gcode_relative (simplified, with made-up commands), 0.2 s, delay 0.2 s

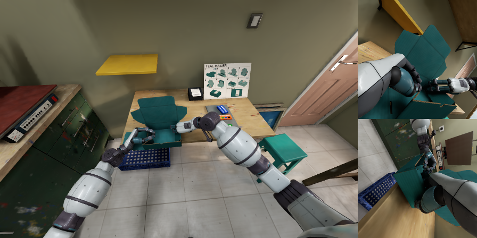R 667 -62 861, 62 7 -78, -8 100 3, 25, tips 23 59 150, 29 108 156, 5 99 154. L 621 127 872, 12 -98 -17, -95 -6 -31, 0, tips 21 -49 152, 29 -68 154, 7 -68 154. Base. Head -4 47. Camera 167 -7 1489, 68 -5 -73, -7 -100 0

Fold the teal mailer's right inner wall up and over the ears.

T1 G91 G1 X0.0 Y-2.9 Z-0.9 A0.0 B0.0 C0.0 S22.0
T1 M100 (thumb) 0.1 -1.4 0.3
T2 G91 G1 X-0.2 Y5.8 Z15.5 A0.3 B0.4 C0.0 S0.0
